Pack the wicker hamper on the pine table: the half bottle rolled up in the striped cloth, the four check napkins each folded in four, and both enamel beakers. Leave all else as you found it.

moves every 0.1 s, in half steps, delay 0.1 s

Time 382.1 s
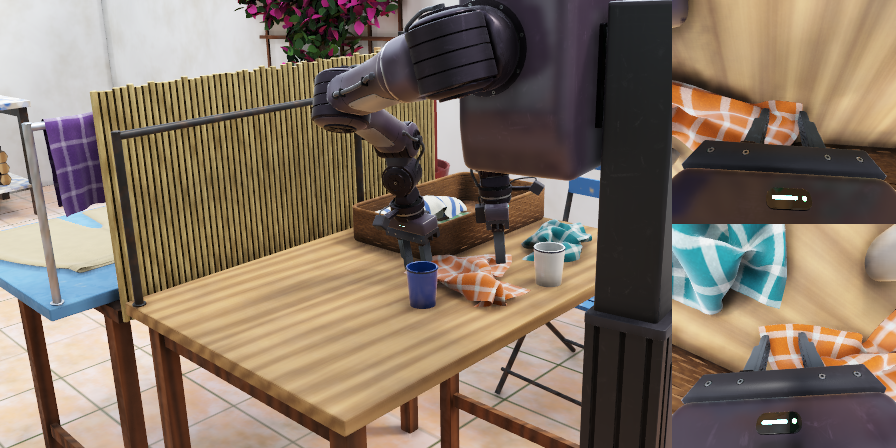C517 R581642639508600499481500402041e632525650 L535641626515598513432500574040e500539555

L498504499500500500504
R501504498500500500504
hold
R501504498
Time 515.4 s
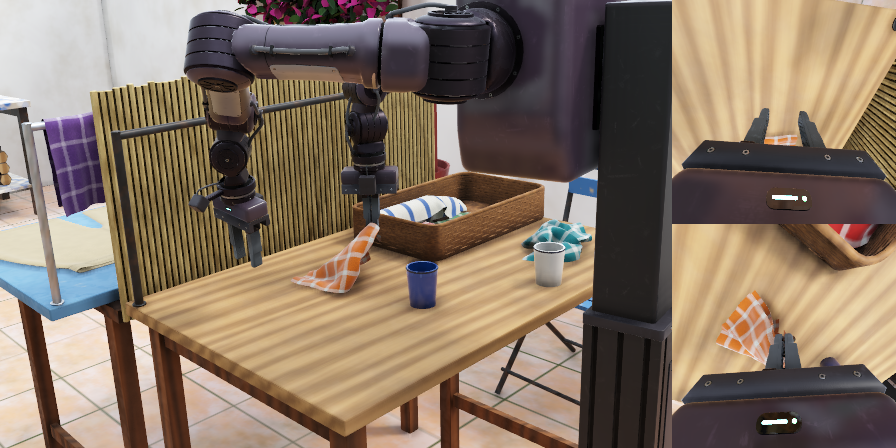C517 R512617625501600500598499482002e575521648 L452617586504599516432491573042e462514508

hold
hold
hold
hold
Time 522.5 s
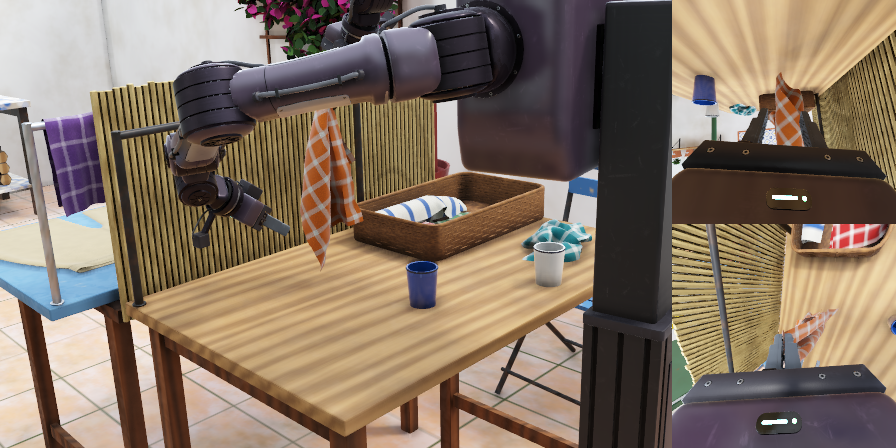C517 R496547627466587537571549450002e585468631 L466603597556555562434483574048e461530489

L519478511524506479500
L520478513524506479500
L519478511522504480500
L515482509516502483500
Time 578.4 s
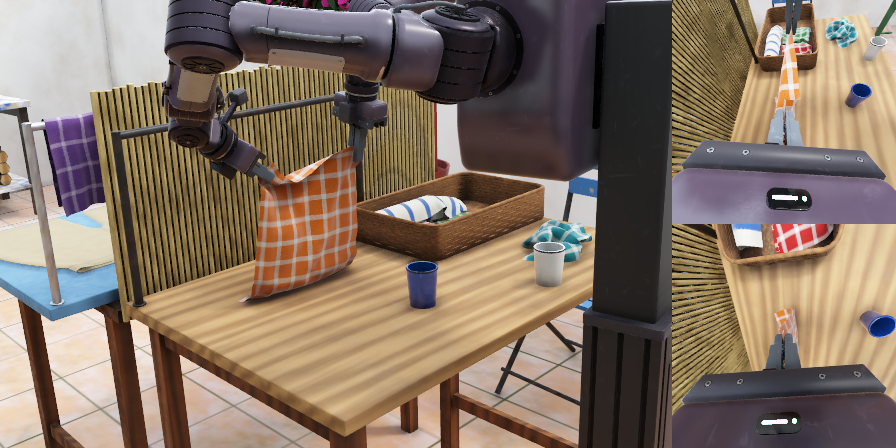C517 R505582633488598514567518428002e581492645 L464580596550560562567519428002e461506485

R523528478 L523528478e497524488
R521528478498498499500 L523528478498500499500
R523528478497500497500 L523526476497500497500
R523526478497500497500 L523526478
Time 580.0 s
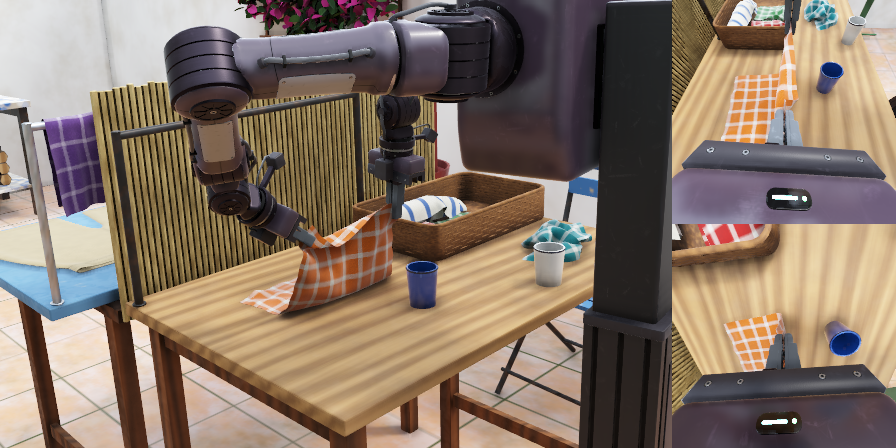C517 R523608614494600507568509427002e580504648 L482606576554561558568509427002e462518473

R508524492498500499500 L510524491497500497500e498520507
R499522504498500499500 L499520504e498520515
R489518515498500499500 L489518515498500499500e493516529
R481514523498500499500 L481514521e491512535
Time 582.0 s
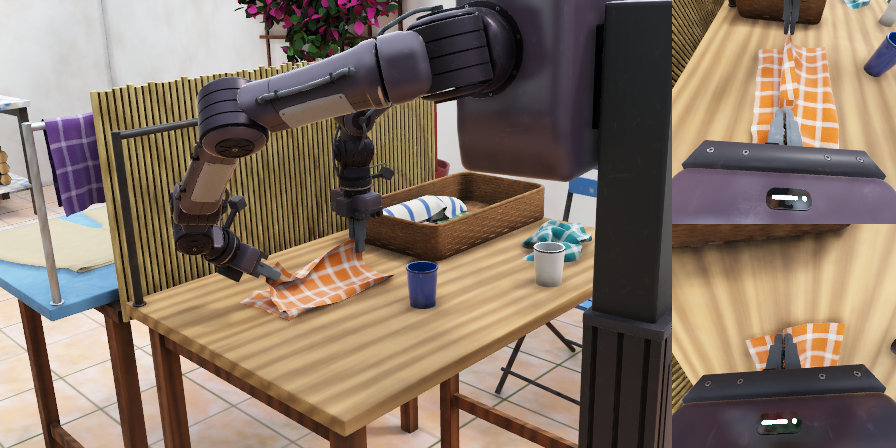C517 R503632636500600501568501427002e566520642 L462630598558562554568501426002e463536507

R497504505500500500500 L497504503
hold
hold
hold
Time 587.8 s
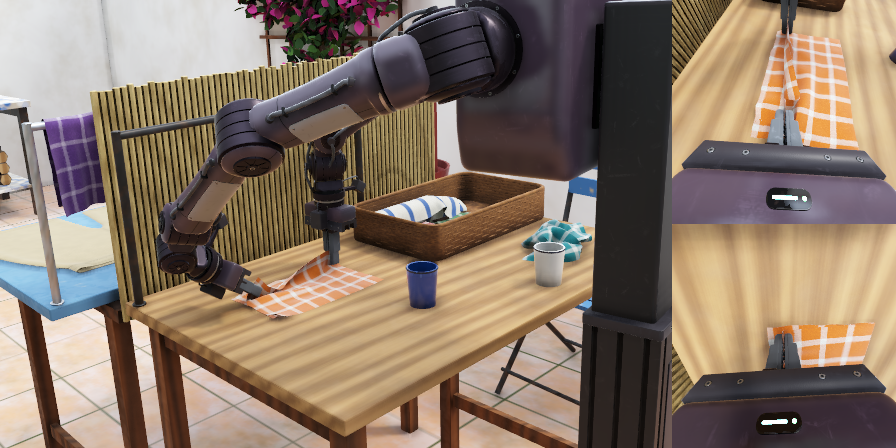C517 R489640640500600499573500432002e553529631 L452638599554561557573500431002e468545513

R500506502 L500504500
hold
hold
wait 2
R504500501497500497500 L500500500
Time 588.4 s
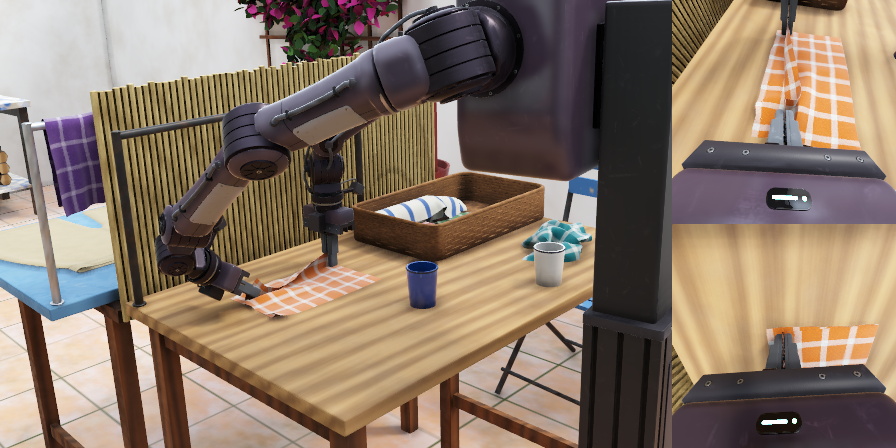C517 R488641641500600500573500432002e552531629 L452639599554561558573500432002e470547516

R502498501494500491510 L497500503498498500510
R500498502494500491506 L497500503500496500506
R500498502497500495512 L497498503500494502512
R500496502 L497498503501492504500
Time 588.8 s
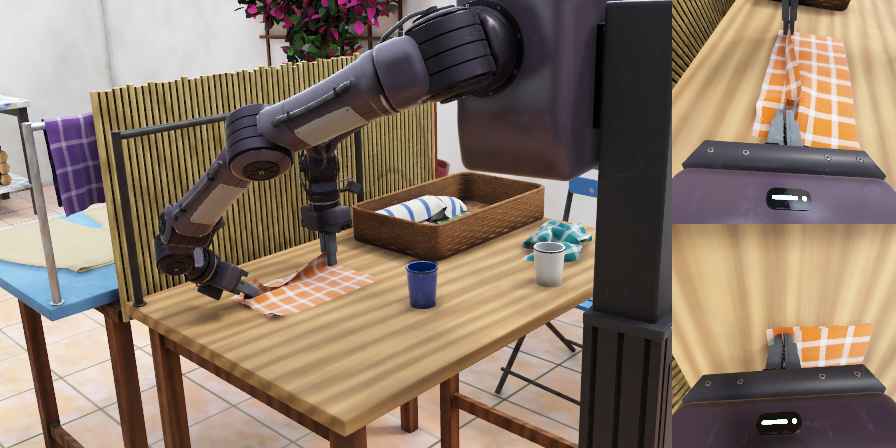C517 R488641641504600496573494432002e548533625 L451639600553561558574500433004e470548517

R501496504500500500516 L497494505503492505512
R500494506500500502500 L494494510503490505500
R496494509503500503500 L488494516503488505505
R493494512505500505500 L484494519506486507500
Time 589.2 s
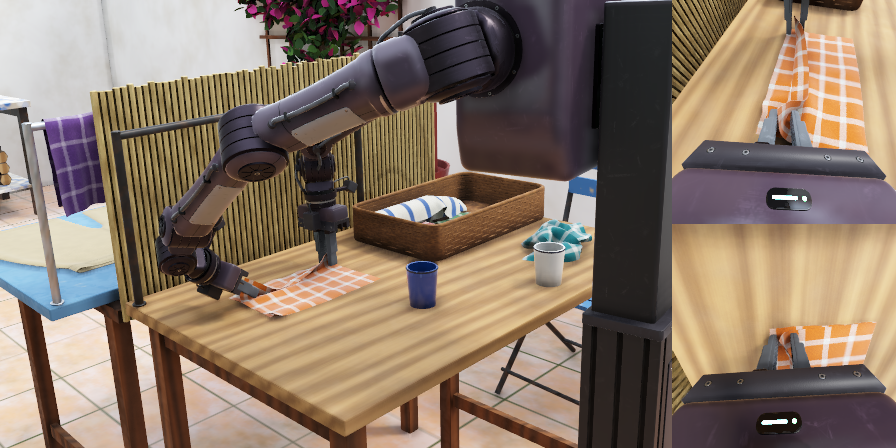C517 R487640642505600495573493432018e547534622 L449638602547562563578503438018e469547514

R491492515506502507504 L481492523506486509500
R493488514506502507500 L483488521504486507500
R497486511506500507500 L488484516503488505503
R501478504506500507500 L491478504503494505500
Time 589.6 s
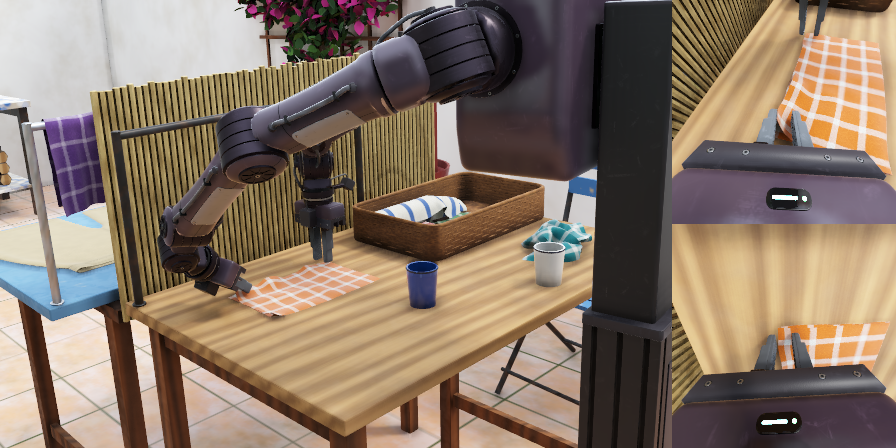C517 R484639646501600500572499431022e547534623 L444637607537561569584510446020e468547513

R506470500508500506500 L493472498503498505500
R508468498508498508500 L494470493
R507468496506498509504 L496472491501500504503
R512470497503494505500 L498472486499502504500
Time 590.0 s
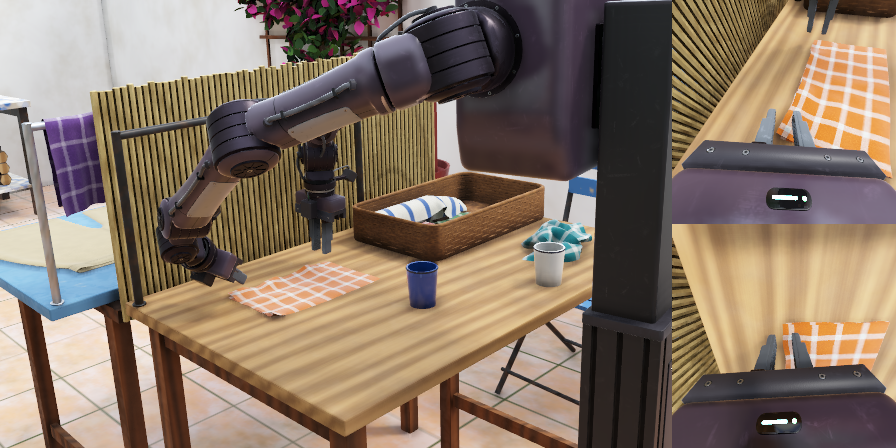C517 R484633646495600505573507432022e552527631 L442632607533561572585513449024e466544508

R515472496502490501507 L501474481
R520476497504488501500 L501476479497502503500
R520476497504486499510 L502476477497502503505
R522476496502484500500 L502476477497502503500
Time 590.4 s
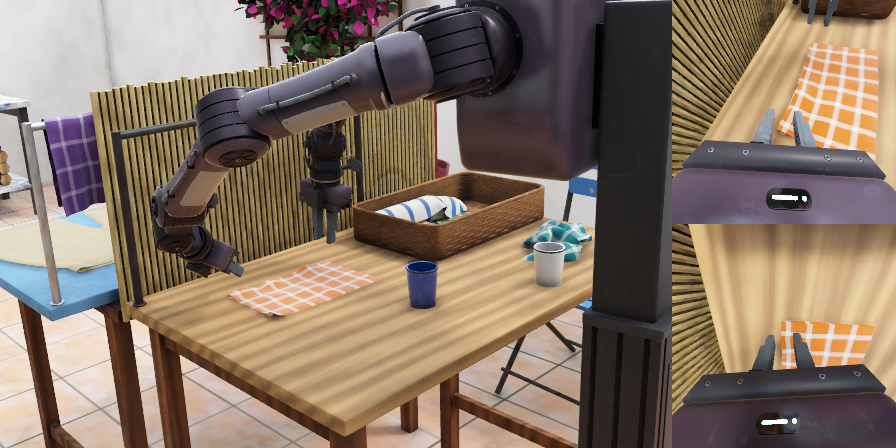C517 R486628646492599508577511437029e557521636 L441627604533563571584515448027e463538503

R522476496502484500500 L504478476497502503500
R520476497502486500500 L503476479497502505500
R519476495502486500505 L502476477495502505505
R519476495502486500500 L502478477495504503500
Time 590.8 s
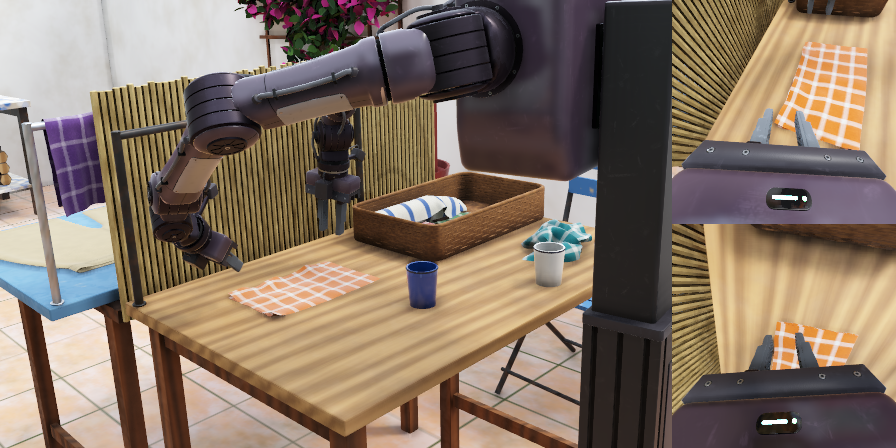C517 R490622645492599509584512447032e561516639 L441622599531565569583516447032e461533497

R522476496502486500500 L502476477
R520476497502484500500e509476504 L503476479497502503503
R520478497502486500503 L503480479495502503504
R515480496502490500500 L502482483
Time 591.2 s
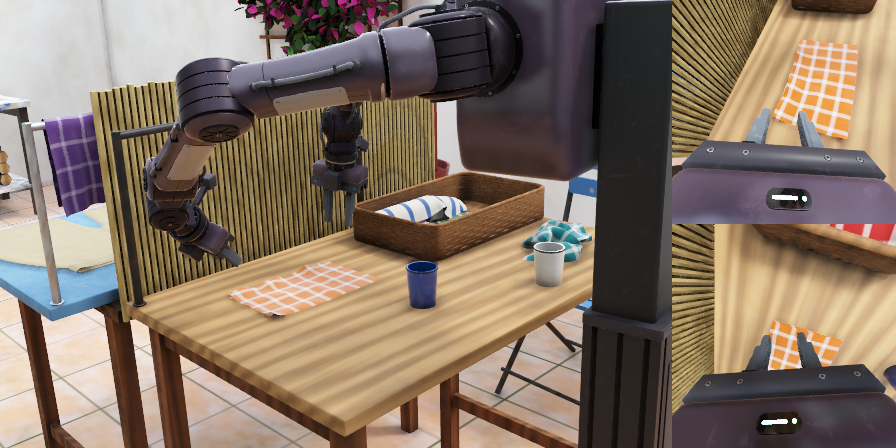C517 R494617644491599510589512457037e565511642 L441617594531568566582517445040e460528493

R512488499502494500500 L501486487
R506494499500496500500
L502498500499500502500
R502498500
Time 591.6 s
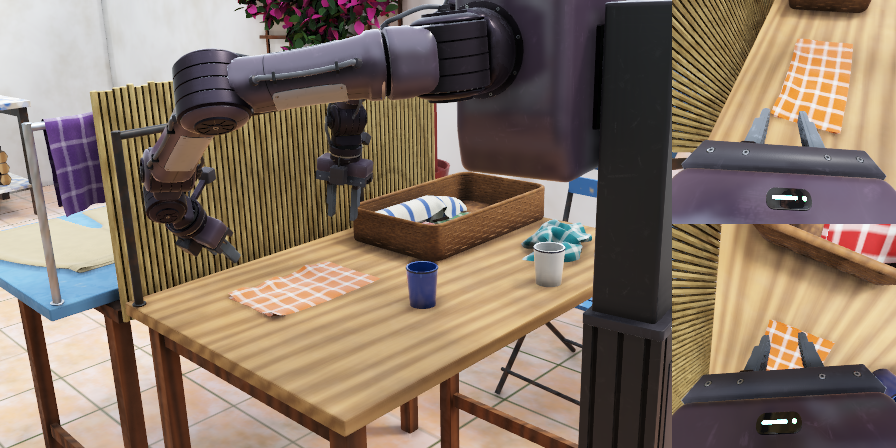C517 R496615644491599510592512462040e567508643 L441615591531569565581516444041e460525490

L504498499
R502498500500500500503 L503498497500500498500
R501498496500496500500 L503494497497496497500
R498500492500492498506 L505492495492492494503
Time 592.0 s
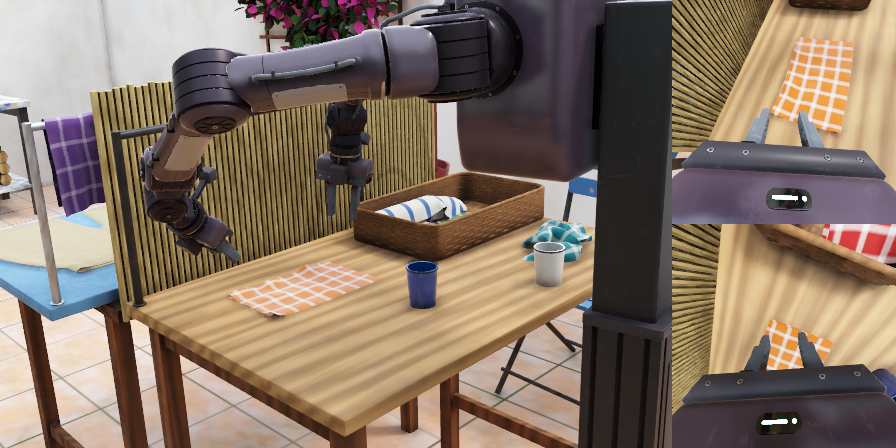C517 R496615644491599510592512463040e567508643 L441615591531570564581516444041e460525490

R497500488500488498500 L504490491486486487500
R496500485500484498510 L505488488483482484505
R494500485500484498500 L507486488481480482500
R492500486501482498504 L507486488479480481500
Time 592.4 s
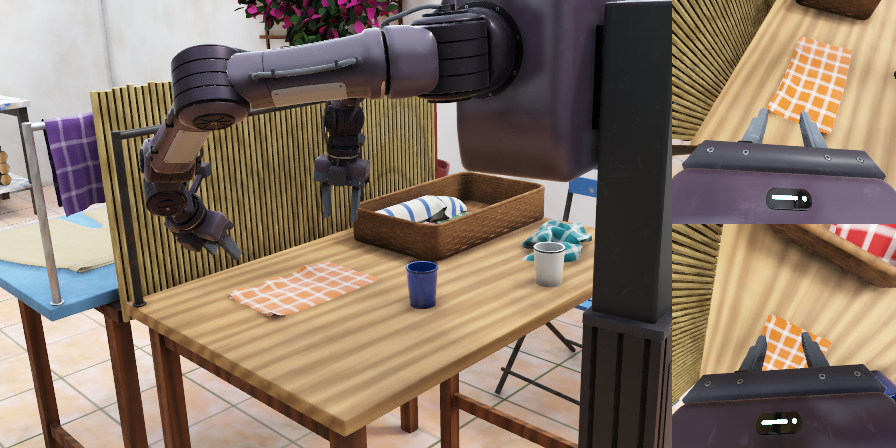C517 R495615641492599509595511471050e566508642 L441613589531573561587504451046e460523490

R492500484501482496500 L507486488479480481500
R494500483499482496504 L507486488480478480504
R494502483500482498500 L507484486480478480500
R494502483500482498504 L509484485479480483500
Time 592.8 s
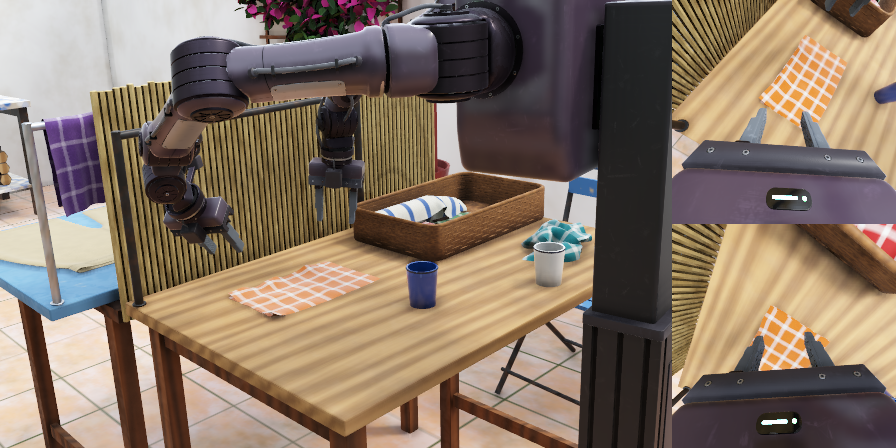C517 R492615638493599508599508485058e562508639 L442610587533577554593483467050e460521490

R494502483499482496500 L510488489481478482500
R494502483499482496503 L508492490481476484503
R494504483500482498500 L506494490482474486500
R494506483498484499504 L506496492484472488500
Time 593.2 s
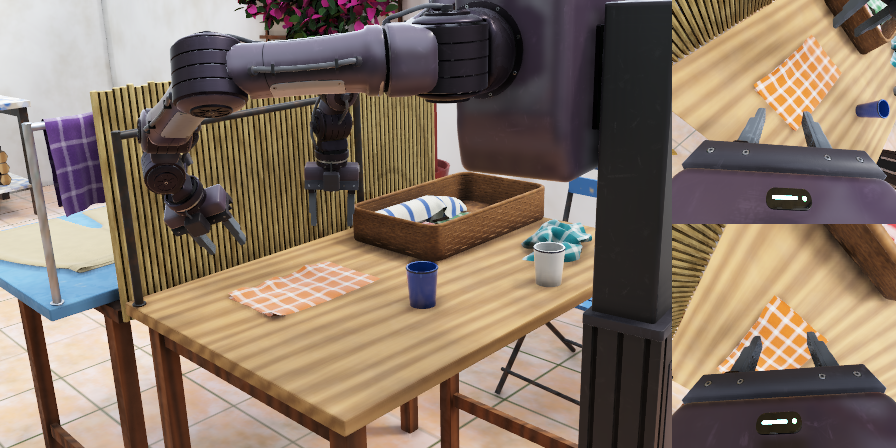C517 R490616634495600507600505499065e559508636 L443608584535580548594467488053e460520491

R494506483498484499500 L508498492485470489500
R494504483500482498503 L509498494485472489500
R494506483500482498500 L507496494484472488500
R494506483500484498503 L506496492484472488504
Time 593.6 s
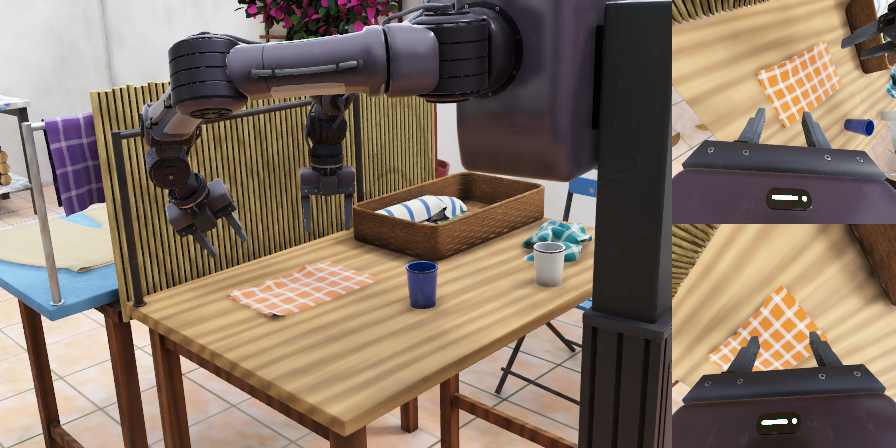C517 R488617630496600505599504512072e556509634 L444608582532583546590458513053e460520489

R494506483500484498500 L506498492485472489500
R494506483500482498504e487520491 L507498494483470490505
R494506483500482498500e487522491 L509496494483470490500
R494506485498484499503e483510484 L509496494485472489500
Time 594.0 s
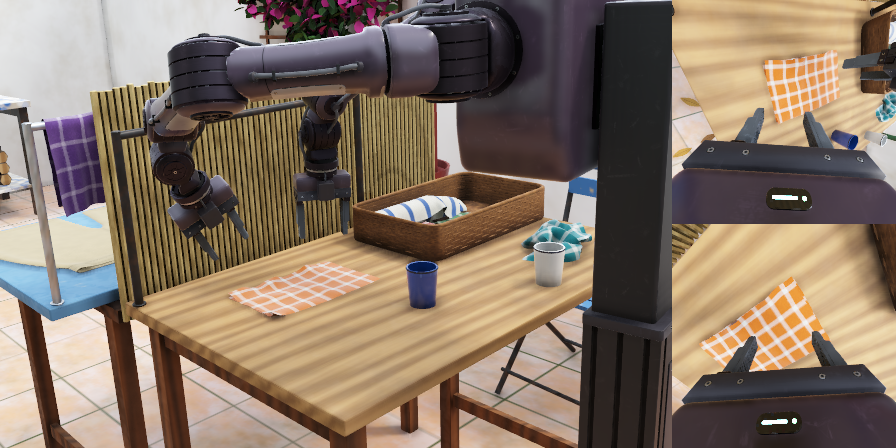C517 R485619627497600504597502525079e553511631 L445608581529586542580454538058e460521488

R494508483498484499500e483510484 L506500492485472489500
R494508483500484500503e486516485 L507500494485470489500
R494508483500486500500 L507500494485470491500
R494508485500486498504 L507500494485470491503
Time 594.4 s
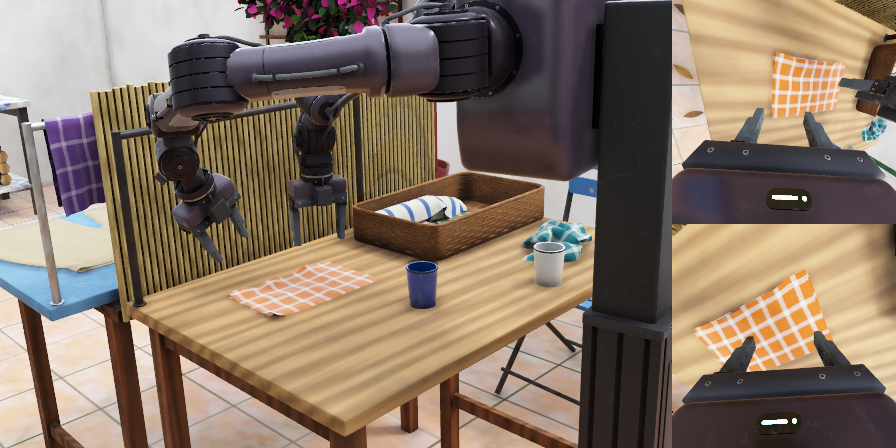C517 R483621623497600502593501538085e550513629 L446607579527588538565453560058e460521488

R494508485500486498500 L509500496487468491500
R494510485498486500503 L510500498488468493504
R494510485498486500500 L507500494486470493500
R494510485500486498503e482520480 L507500496485470491505
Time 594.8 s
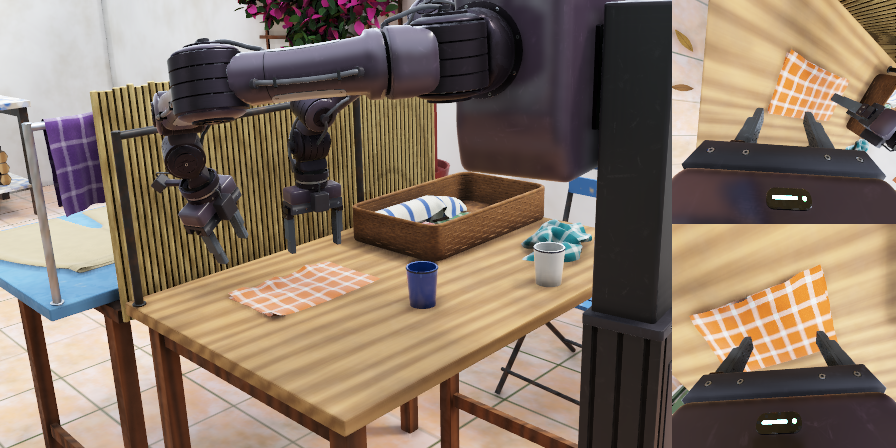C517 R481624620498600501588501547092e547515626 L447608578524590536545457579058e460522488

R494510485500486498500e485526481 L507502496485470491500
R494510485500486500504 L507502496486470493500
R494508485500486500500 L507500496486470493500
R494508485498486500500 L509500496487470491500
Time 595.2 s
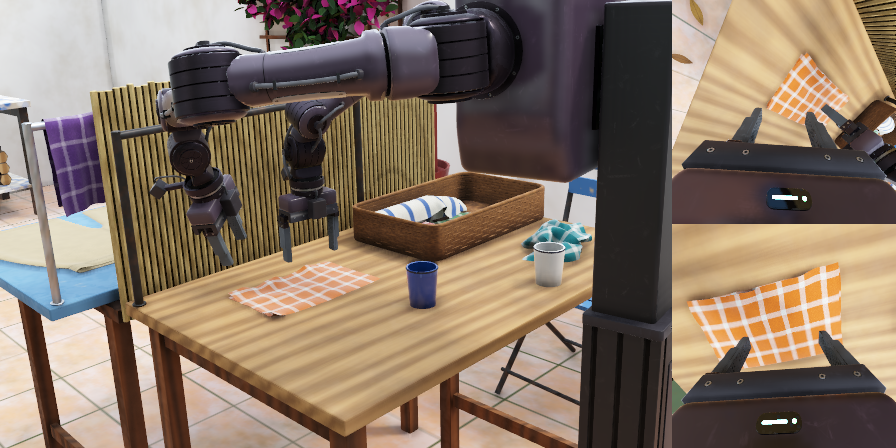C517 R479626616499600501582500557099e545518622 L447609577522593531522465591063e460523489

R497512486498488500500 L507500496487468491503
R499514490500492500500e489524482 L506500499488468493500e498498515
R500514494500496500500e490528486 L506502499488468495500
R501516498500498500500e493528487 L506502499488468495500
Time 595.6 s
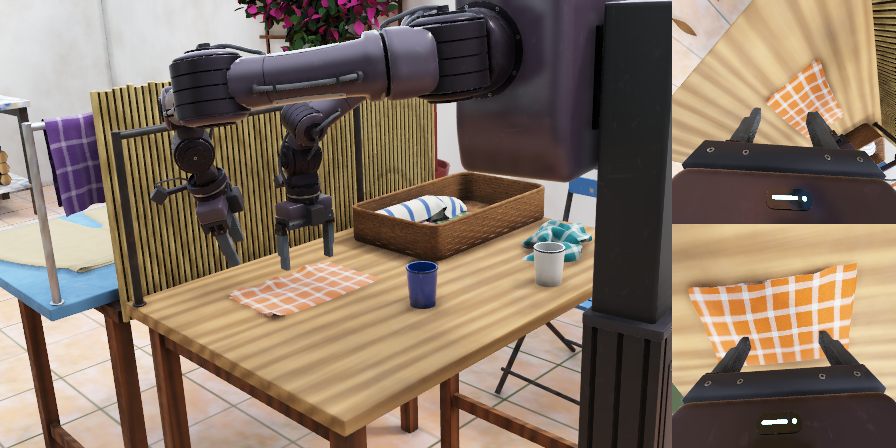C517 R477629613500600500577500564099e543521619 L448609576521594527497473596066e460524491

R501518498500498500500 L506504499488468495500
R501518496500498500500 L506504499488468495500
R501516498500498500500 L506502499488468495503
R501516498500498500500 L506502499488468495500
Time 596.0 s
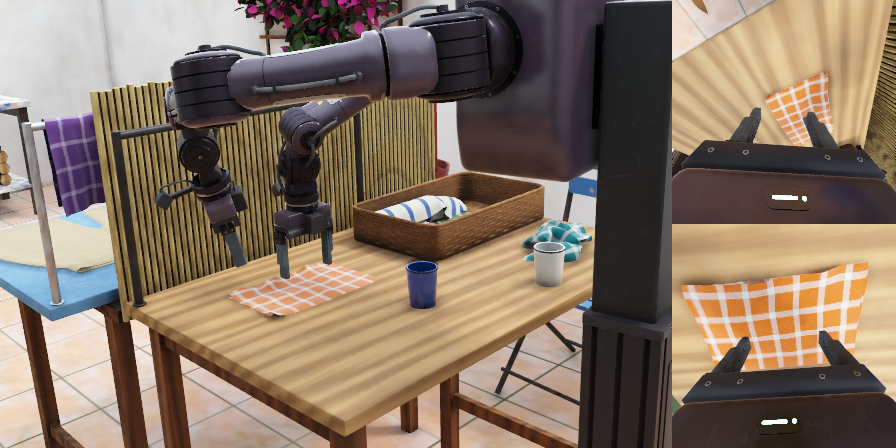C517 R477633613500600500576500565099e542525618 L449610576519595523471483594066e460525492

R501516498500496502500e497526488 L506500499488468495500
R501516498e497526488 L506502499488468495504
R503518497500498500500e496526483 L506502499488468495500
R503516497 L508502498490470494500
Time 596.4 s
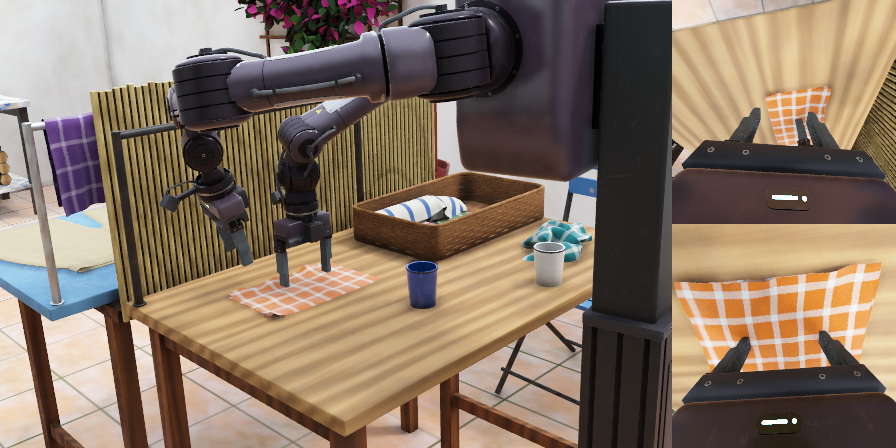C517 R476637612500600500574500567099e542529616 L449611576518596519448493585070e460526494

R503512497 L506502499493476496500
R501506498 L504500499493484498500e501496518
R504502499
L504498501500498500500
